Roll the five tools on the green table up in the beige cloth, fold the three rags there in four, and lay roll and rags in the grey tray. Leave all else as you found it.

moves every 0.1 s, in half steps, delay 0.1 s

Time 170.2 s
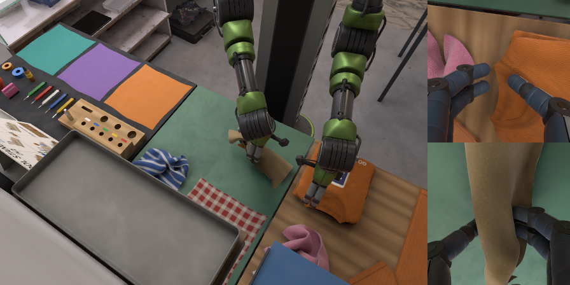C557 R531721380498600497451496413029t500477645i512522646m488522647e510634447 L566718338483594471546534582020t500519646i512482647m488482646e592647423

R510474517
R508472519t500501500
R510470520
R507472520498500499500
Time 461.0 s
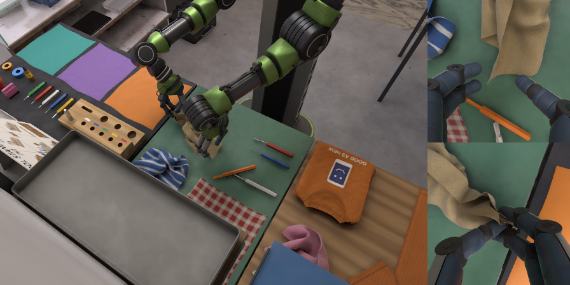C557 R459722423504598478402508518000t500499642i512508648m488493642e501651497 L491721384488599495571512569039t500529646i512472646m488472647e554636418

hold
hold
hold
hold
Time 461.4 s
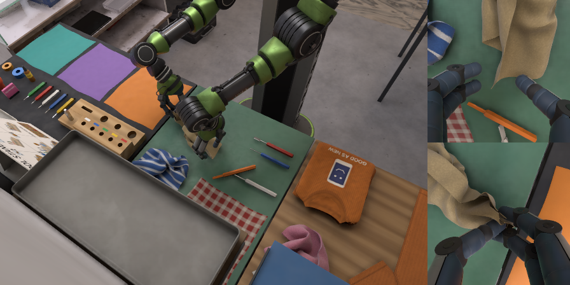C557 R459722423504598478402508518000t500499642i512508648m488493642e501651497 L490722384490599494573511567039t500529646i512472646m488472647e552634417

hold
L504498501
hold
hold
hold
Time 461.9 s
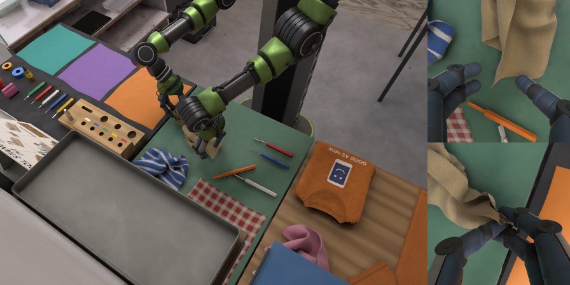C557 R459722423504598478402508518000t500499642i512508648m488493642e501651497 L490722384490599494573512567039t500529646i512472646m488472647e552635417

hold
hold
L502498501
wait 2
L502504501
L500510503498500499500
L500516503
L499518504
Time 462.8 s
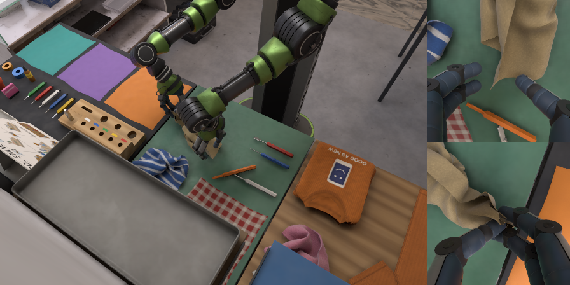C557 R459722423504598478402508518000t500499642i512508648m488493642e501651497 L490724384491599493573511567039t500529646i512472646m488472647e551634417

L500518503
L500518503498500499500
L500518503
L500516503
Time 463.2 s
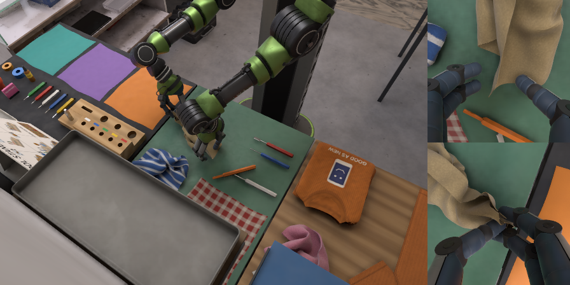C557 R459722423504598478402508518000t500499642i512508648m488493642e501651497 L490727384492599493573511567039t500529646i512472646m488472647e549632416

hold
L503504502
hold
hold
